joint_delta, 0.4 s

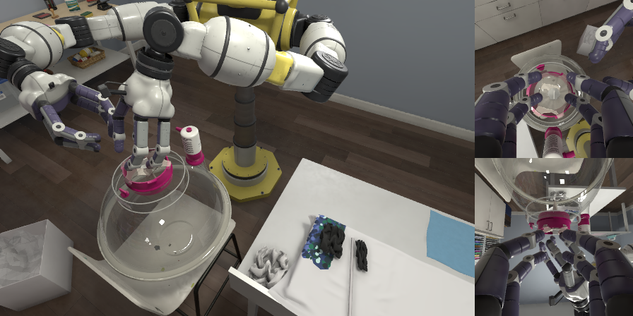R joints 95 34 -81 66 137 -66 -147, 899 -108 1157, 9 86 -50, -99 10 0, 40, tips 29 -33 234, 29 32 234, -29 32 234, -29 -33 235. L joints 96 14 -68 70 -104 88 -67, 918 16 1137, 40 -25 -88, -53 -85 0, 56, tips 29 41 235, 29 -41 235, -29 -41 235, -29 41 235. Torso joints 556. Camera 1269 477 1655, -62 -26 -74, -37 93 -2

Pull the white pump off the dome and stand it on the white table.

R495492499501496510501501t500500501i500501500m500501500r500500500 L532509519518532587556501t500500500i500500500m500500500r500500500 T502
